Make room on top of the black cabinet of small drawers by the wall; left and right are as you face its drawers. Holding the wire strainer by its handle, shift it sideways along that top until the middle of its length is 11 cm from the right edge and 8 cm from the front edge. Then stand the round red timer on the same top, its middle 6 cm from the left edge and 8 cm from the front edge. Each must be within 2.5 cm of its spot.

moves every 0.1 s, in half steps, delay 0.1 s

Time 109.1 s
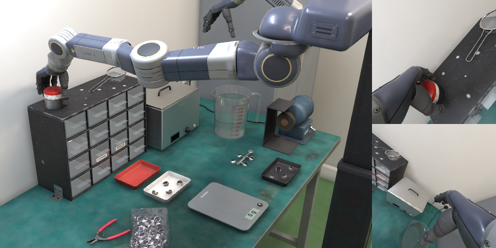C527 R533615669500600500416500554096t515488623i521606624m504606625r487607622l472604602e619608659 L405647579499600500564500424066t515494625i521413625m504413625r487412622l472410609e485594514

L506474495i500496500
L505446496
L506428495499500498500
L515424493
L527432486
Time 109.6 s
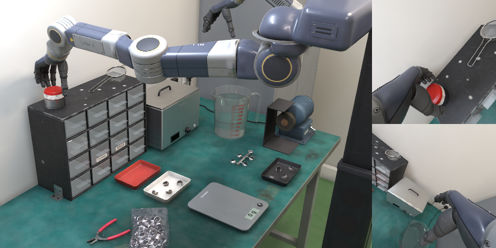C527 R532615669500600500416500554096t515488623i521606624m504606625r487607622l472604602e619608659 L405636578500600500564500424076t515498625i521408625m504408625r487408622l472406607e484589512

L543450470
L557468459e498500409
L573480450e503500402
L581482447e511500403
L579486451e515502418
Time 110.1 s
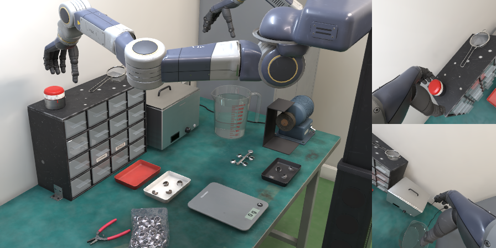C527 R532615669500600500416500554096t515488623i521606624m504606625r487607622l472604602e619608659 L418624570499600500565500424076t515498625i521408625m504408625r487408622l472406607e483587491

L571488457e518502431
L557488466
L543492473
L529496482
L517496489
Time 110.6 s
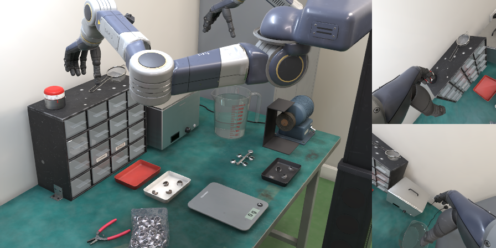C527 R533615669500600500416500554096t515488623i521606624m504606625r487607622l472604602e619608659 L434621560499600500565500424076t515498625i521408625m504408625r487408622l472406607e488587472

hold
hold
hold
hold
hold
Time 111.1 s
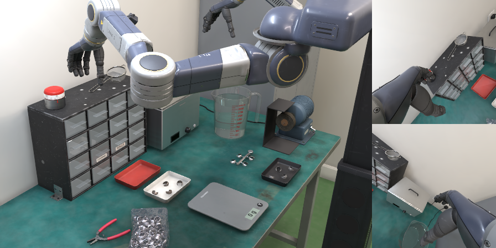C527 R532615669500600500416500554096t515488623i521606624m504606625r487607622l472604602e619608659 L437620558500600500565500424076t515498625i521408625m504408625r487408622l472406607e489587470

L504498499
hold
hold
L502500499
hold
hold
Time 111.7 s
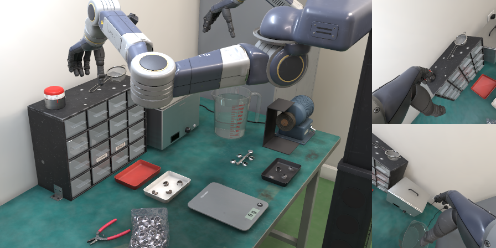C527 R532615669500600500416500554096t515488623i521606624m504606625r487607622l472604602e619608659 L437620558500600500565500424076t515498625i521408625m504408625r487408622l472406607e489587470

hold
hold
hold
hold
hold
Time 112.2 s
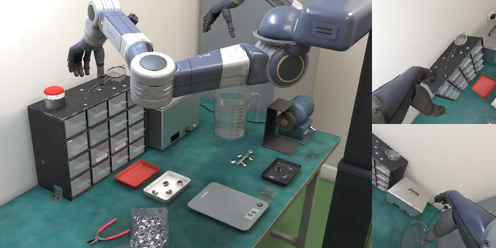C527 R532615669500600500416500554096t515488623i521606624m504606625r487607622l472604602e619608659 L437620558500600500565500424076t515498625i521408625m504408625r487408622l472406607e489587470

done
